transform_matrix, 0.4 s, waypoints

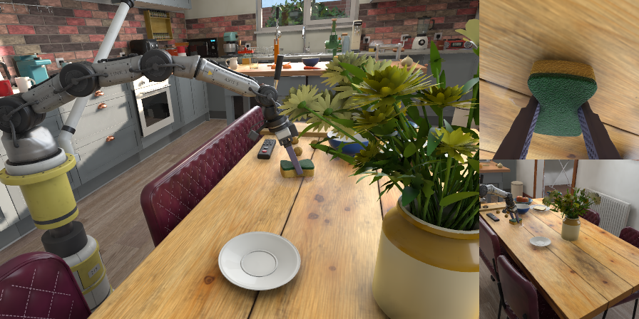R 651 312 22, 36 12 -93, -33 94 0, 44. Camera 758 -487 389, -32 87 -39, 95 32 -6
matrix: -0.875 -0.327 0.358 0.651 -0.303 0.945 0.123 0.312 -0.379 -0.001 -0.926 0.022; gripper: 0.044

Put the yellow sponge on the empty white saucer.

matrix: -0.880 -0.316 0.354 0.676 -0.293 0.949 0.118 0.263 -0.374 0.000 -0.928 0.019; gripper: 0.042
